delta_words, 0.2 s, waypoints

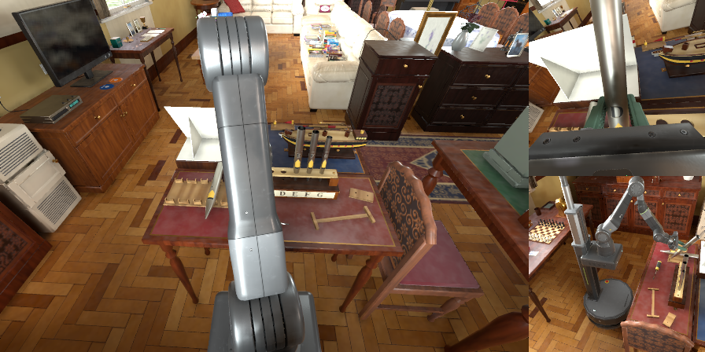R -49 551 756, -16 48 86, 98 19 7, 33. Base. Head 0 43. Camera 796, 0 68 73, 100 0 0

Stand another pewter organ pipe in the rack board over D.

R right 60 up 22 away 5 tipaway 13 cw 4 tipright 4 close 33 B500500500
